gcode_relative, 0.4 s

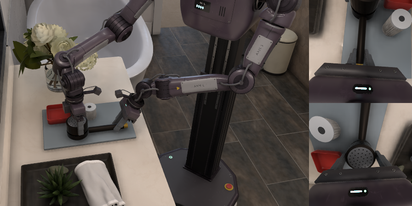R 524 -318 62, 0 0 -100, 52 86 0, 89. L 409 -214 28, 41 -37 -84, -67 -74 0, 24. Base. Camera 1317 484 1057, -68 -39 -62, -54 84 6

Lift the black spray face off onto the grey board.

T1 G91 G1 X0.0 Y0.0 Z0.0 A0.0 B0.0 C0.0 S94.2
T2 G91 G1 X0.0 Y0.0 Z0.0 A0.0 B0.0 C0.0 S13.0
